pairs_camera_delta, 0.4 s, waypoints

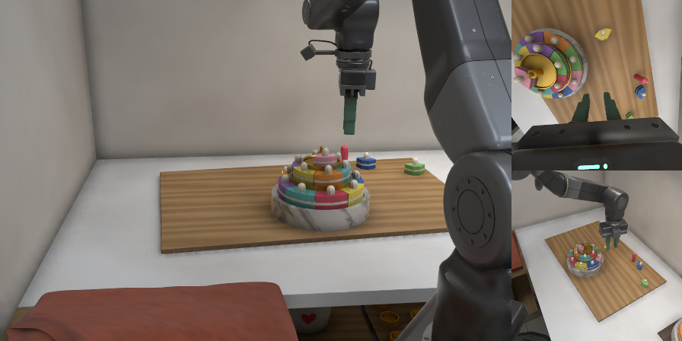R 187 -89 1170, 0 94 34, 11 -34 94, 26. Base. Camera 462, 0 -94 -34

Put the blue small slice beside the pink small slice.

position x=+34 y=-1 z=+75 rotation rx=+0.3 ry=-39.0 rz=-14.3 | base forward=+0 left=+0 turn_left=+0.0
